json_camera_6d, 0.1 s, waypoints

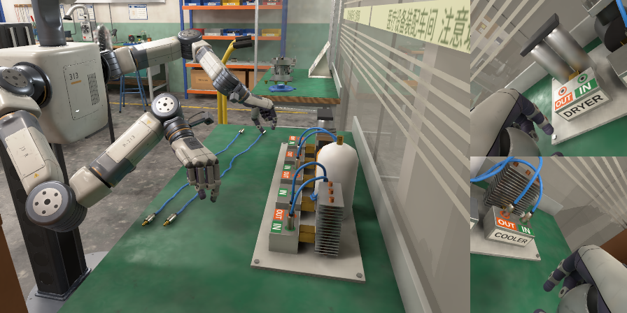R -62 88 797, 11 98 15, 63 5 -77, 13, tips 15 27 124, 15 67 125, 6 44 74, -10 41 66, -22 39 60. L 116 -104 1260, 23 85 47, -97 22 8, 13, tips 15 -27 124, 15 -67 126, 6 -43 74, -10 -41 66, -21 -39 59. Base. Camera 1278, 0 -92 -38
{"right": {"position": [-0.062, 0.088, 0.797], "rotation": [0.767, -0.179, 0.617, 0.633, 0.051, -0.772], "gripper": 0.013, "thumb": [0.015, 0.027, 0.124], "index": [0.015, 0.067, 0.125], "middle": [0.006, 0.044, 0.074], "ring": [-0.010, 0.041, 0.066], "little": [-0.022, 0.039, 0.060]}, "left": {"position": [0.116, -0.104, 1.260], "rotation": [0.042, 0.479, -0.877, -0.971, 0.225, 0.076], "gripper": 0.013, "thumb": [0.015, -0.027, 0.124], "index": [0.015, -0.067, 0.126], "middle": [0.006, -0.043, 0.074], "ring": [-0.010, -0.041, 0.066], "little": [-0.021, -0.039, 0.059]}, "base": [0.000, 0.000, 0.000]}

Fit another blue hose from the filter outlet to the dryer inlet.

{"right": {"position": [-0.085, 0.091, 0.806], "rotation": [0.684, -0.026, 0.729, 0.729, 0.047, -0.683], "gripper": 0.013, "thumb": [0.014, 0.026, 0.124], "index": [0.015, 0.067, 0.125], "middle": [0.007, 0.043, 0.074], "ring": [-0.010, 0.041, 0.065], "little": [-0.021, 0.039, 0.060]}, "left": {"position": [0.116, -0.115, 1.306], "rotation": [-0.042, 0.627, -0.778, -0.974, 0.148, 0.171], "gripper": 0.013, "thumb": [0.015, -0.026, 0.124], "index": [0.015, -0.067, 0.125], "middle": [0.006, -0.044, 0.074], "ring": [-0.010, -0.041, 0.066], "little": [-0.021, -0.039, 0.060]}, "base": [0.000, 0.000, 0.000]}
